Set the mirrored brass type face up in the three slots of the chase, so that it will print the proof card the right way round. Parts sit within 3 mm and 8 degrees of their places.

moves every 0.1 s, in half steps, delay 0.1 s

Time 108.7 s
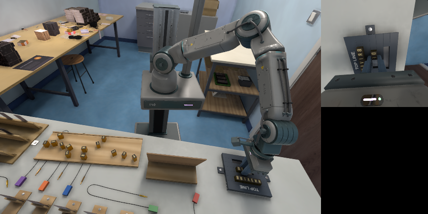C541 R589641320500600500515500599016e582534393

R500498500500500500500
hold
hold
hold
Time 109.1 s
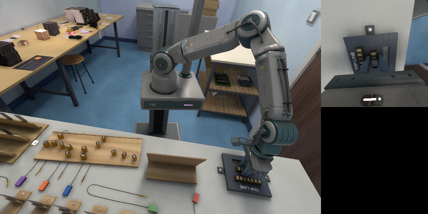C541 R589641320500600501515499599025e582534393

hold
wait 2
R499486498
R498472501
R488472507500496500500
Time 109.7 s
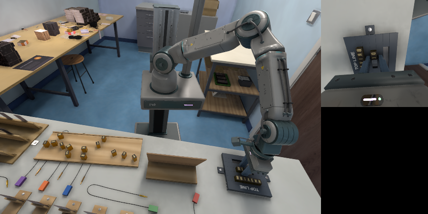C541 R588640320500600501515499599025e582534393

R474482520500488500500
R446488536500478500500
R419486551500468500500
R394486557500462500500
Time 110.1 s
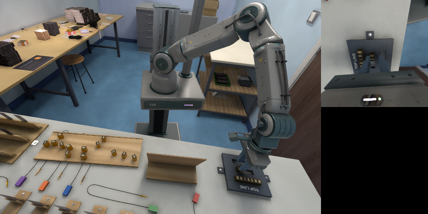C541 R583636324500600501508499600025e579528396

R381488558500458500500
R374490552500456500500e428440504
R370492547501454502500
R366492538501454502500
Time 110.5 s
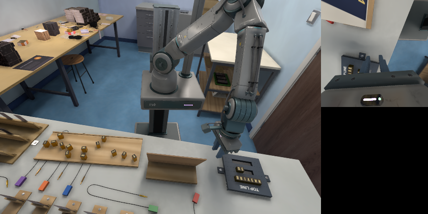C541 R561633335500600500479500598025e565514398

R365494530501454502500
R364494522501456502500
R364496517501456502500
R363496514501456502500
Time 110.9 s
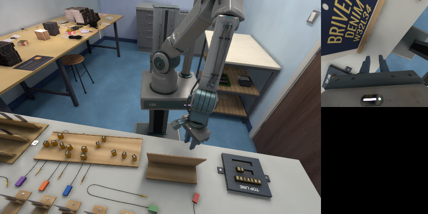C541 R534632342500600500450500586025e548505396

R360498508500454500500
R361498504502454499500e423496467
R361500499501454502500
R362500497501454502500
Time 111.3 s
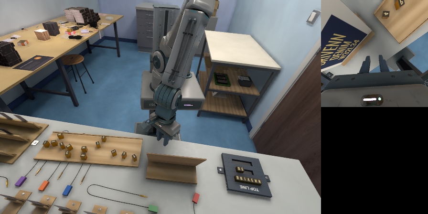C541 R506631344500600500426501567025e531502390

R363500494501454502500
R362502490500456500500
R362504490500456500500
R362504490501456502500
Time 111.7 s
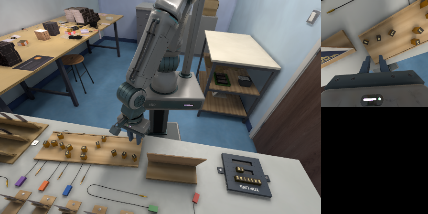C541 R479631342500600500408500540025e515504383

R362504492501454502500
R368506490500456500500e419532473
R373508492500458500500e423534476
R392510495500464500500
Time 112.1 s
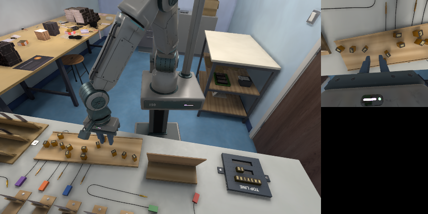C541 R452632340500600500401500510025e498509377

R414508497498470501500
R441508499498480501500
R465508499501488502500
R485504500
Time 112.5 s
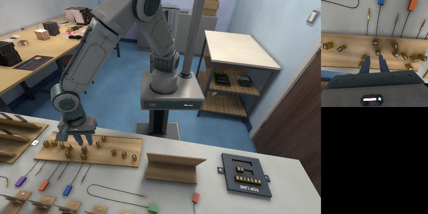C541 R433634339501600500401501489025e485515375

hold
R498500501498500501500
hold
hold
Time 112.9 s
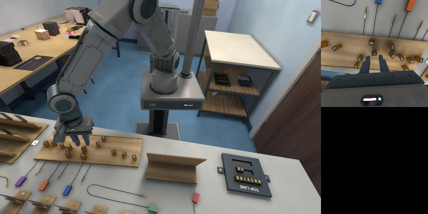C541 R431635339500600500401500487025e484516374

hold
R500508496
R500518494500502500500
R500524494
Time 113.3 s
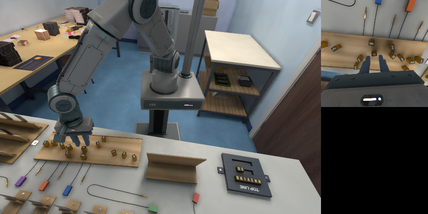C541 R431635339500600500401500487025e484516374

R501522497
R500516500
R501512502
R500506500
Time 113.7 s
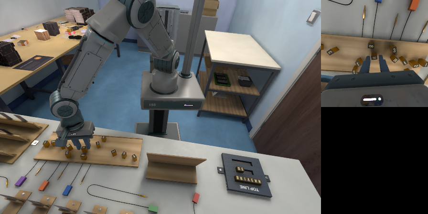C541 R431640338500600500401500488025e482518372

hold
hold
R500500500500500500475
hold
hold
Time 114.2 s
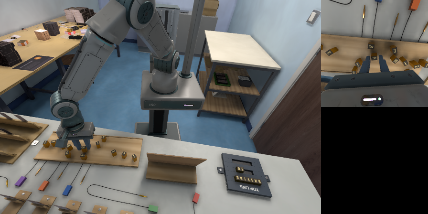C541 R431641338500600500401500488025e482519372

hold
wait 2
R500488500
R500476500
R500462500
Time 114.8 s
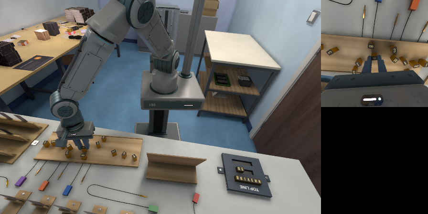C541 R431639338500600500401500488016e482518372

R503456501
R513464501500506500500
R533478506501512497500
R567488509501522497500
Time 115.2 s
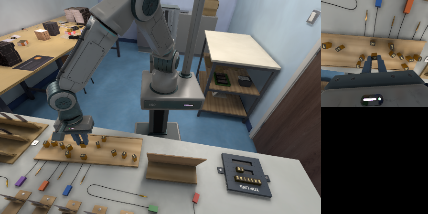C541 R433632339500600500400500490016e485514375

R598488511501530497500
R624488511498538496500e578464522
R635490511498542496500
R638492510500544496500
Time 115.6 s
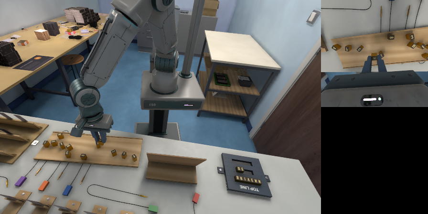C541 R453630341502600499401502512016e497508379

R639492507500546496500
R640494503498546494500
R641496500498544494500
R641496496498544494500
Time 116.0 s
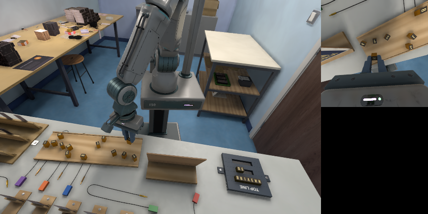C541 R478629342504600498408504539016e512502386

R642498493498544494500
R641498489498546494500
R639498485498546496500e572500527
R638500482497546497500e577506524
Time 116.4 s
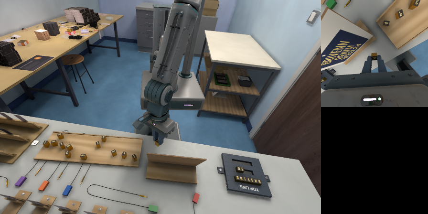C541 R509628341506600495427508568016e525500392

R639502479497544497500e578510522
R640500477496544495500e580514521
R638500473496544495500
R637504471495546498500
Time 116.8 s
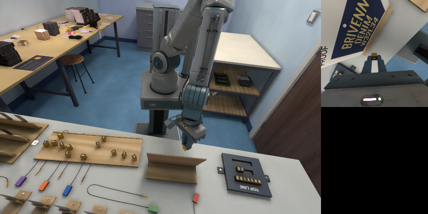C541 R537628337505599491451510587016e541502397

R634504468495546498500
R634506464495544498500
R633506460495544498500
R628508460496544500500
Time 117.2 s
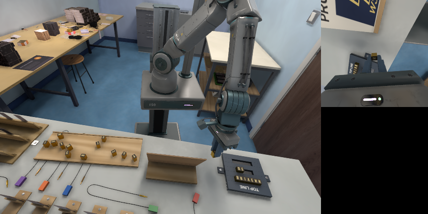C541 R564629330503599487480513597016e560509401

R620508461496542500500
R602510464495536498500
R580510469497530497500
R554510478497520499500
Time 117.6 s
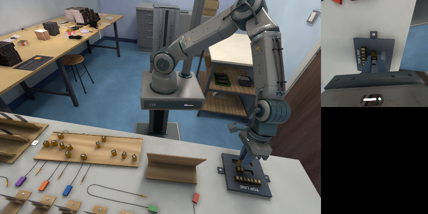C541 R585631323499599484505516599016e578522403

R531508487498512501500
R515504494
R504500498499502498500
hold
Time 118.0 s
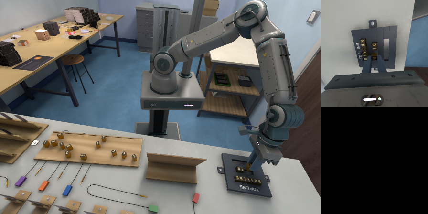C541 R593633320497599483515517597016e583529403

hold
R500500500
hold
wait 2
R500512500
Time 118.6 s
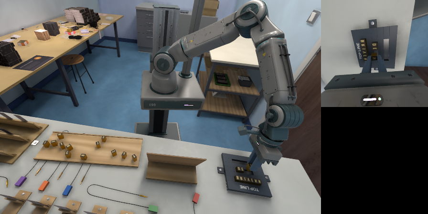C541 R593633320498599483515517597016e583528403

R498526501501500502500
R497528499
R498520501
R498512505
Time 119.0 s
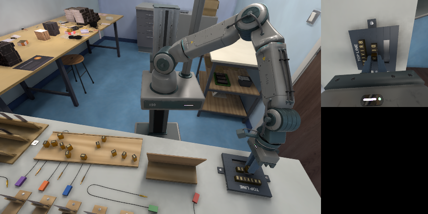C541 R593637320497599484515517597016e584530402

R497508508502500499500
R497506503510500498500e499506487
R496508502518500497500
R496514500524500496500
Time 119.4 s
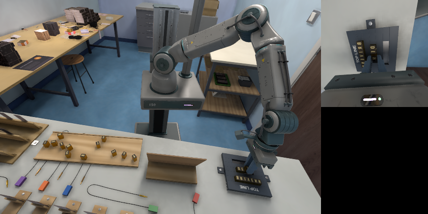C541 R592638320498599485515515598016e584531401

R496514500523500497500
R496512500516500498500
hold
R498502501
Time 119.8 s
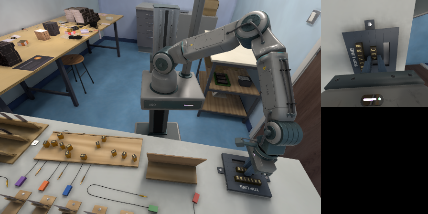C541 R591641320500600500516500599016e582534393

hold
hold
R498500501500500500510
R500500500500500500509
hold
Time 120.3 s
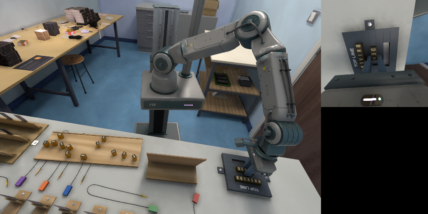C541 R591641320500600500516500599016e582534393

R500498500
hold
hold
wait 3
R500484500
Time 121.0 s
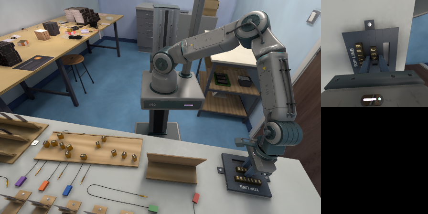C541 R591641320500600500516500599025e582534393

R498470501500498500500
R488470507500494500500
R472482516501488502500
R445486529501476502500
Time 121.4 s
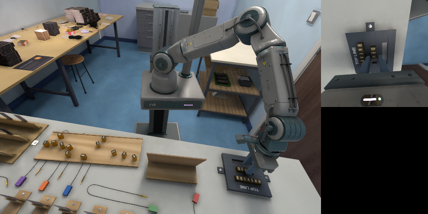C541 R590636321500600500513500599025e581532394

R419484540500464500500
R397484549500456500500
R385486552500450500500
R382490554500448500500e430438508
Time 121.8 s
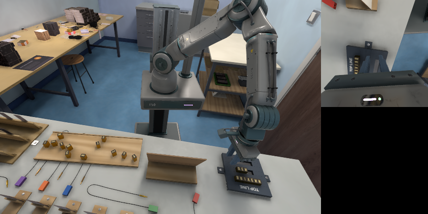C541 R573633329500600500487500599025e572521396

R378492551502448499500e425444503
R377494547501450502500
R375494543501448502500
R375494543501448502500
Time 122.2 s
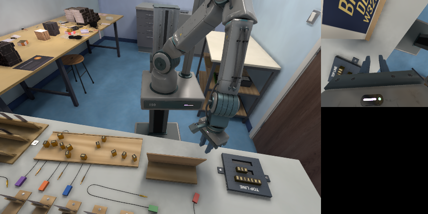C541 R549632339500600500453500588025e557509397

R375496543501448502500
R374498541501448502500
R374500540501448502500
R373500538503448501500
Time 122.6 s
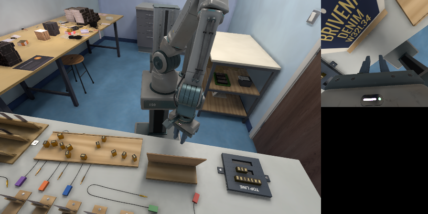C541 R524631347500600500425500566025e539501397

R375502539503448501500
R374504540500448500500
R374506540500450500500
R376506541501450502500
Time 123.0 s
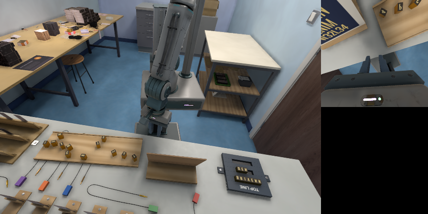C541 R499632355500600500406501535025e522498395

R384508539501452502500
R402510534501458502500e444506491
R420510527500466500500e454508489
R447510518500476500500e468506492
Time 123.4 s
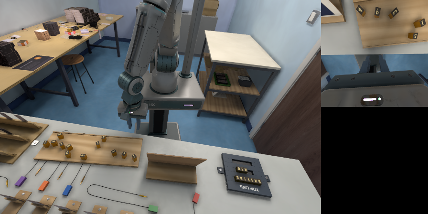C541 R477633363500600500400500505025e508498394

R468508511500486500500e475504493
R485506506501494502500
hold
hold
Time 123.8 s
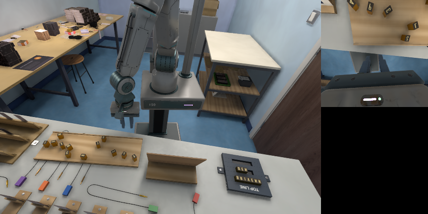C541 R471635364500600500400500496025e503499393

hold
hold
R486494497500508500500
R468488492500518500500
R434484482500538500500
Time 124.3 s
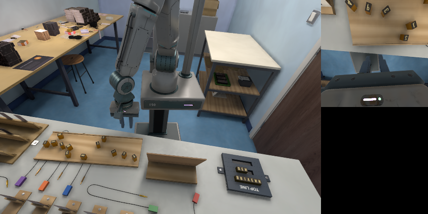C541 R471634364500600500400500497025e503499393

R404484473500554500500
R380486467500566500500
R370488463500572500500
R365492463500576500500
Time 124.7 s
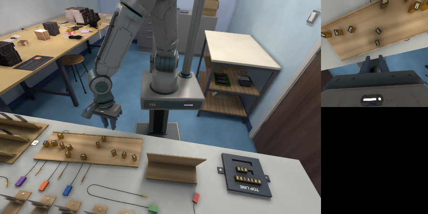C541 R450631358500600500407500537025e498503387

R363498462500578500500
R364502464498576501500
R364504464499576503500e442576438
R368508464499574503500e439584441
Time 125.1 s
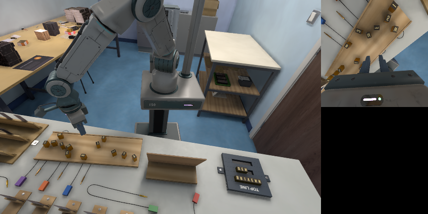C541 R423631351501600500439500579025e488514375

R376512463500570500500
R394516470498560501500
R415516477498548501500
R444514484499534503500
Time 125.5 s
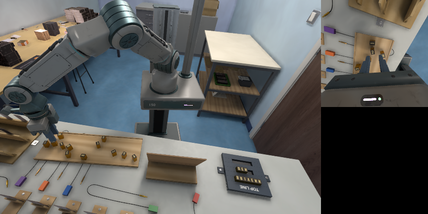C541 R401633345501600500477500597025e475531365

R468512490501520502500
R487506495500510500500
hold
R498500501498500501500
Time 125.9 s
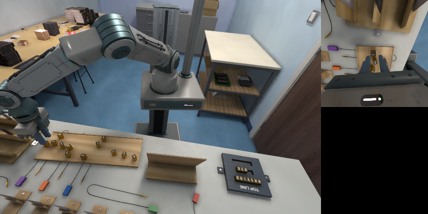C541 R393635342501600500494500600025e469538363

hold
hold
R499508498
R498516494
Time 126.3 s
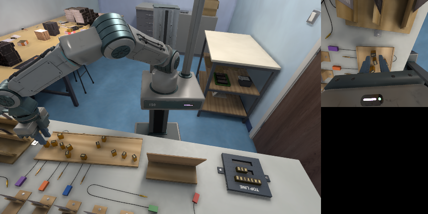C541 R393635342500600500494500600025e469538363

R498522494500502500500
R499520498
R500516500
R500512500
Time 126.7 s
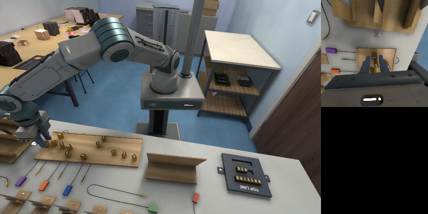C541 R393639341500600500495500600025e468540362

hold
hold
R502500499500500500475
hold
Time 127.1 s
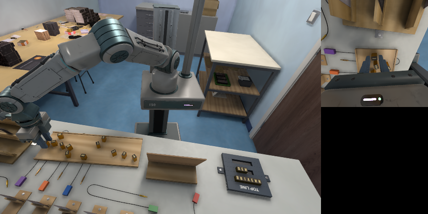C541 R392640341500600500495500600025e467541362

R500500500
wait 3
R500488500
R500476500
R500462500
